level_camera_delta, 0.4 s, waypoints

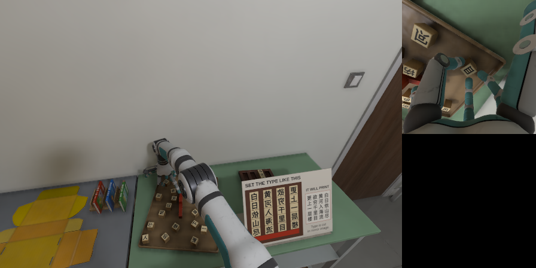R -194 838 711, -1 100 0, 47 0 88, 39, tips 0 -27 147, 112 -36 129, 16 22 147, -16 22 147, -112 -36 129. Base. Camera 876, 0 58 81, 100 0 0

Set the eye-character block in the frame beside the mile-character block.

R500503500500500500488t500506499i499500501m496495499r503495499l500500500 B500500500
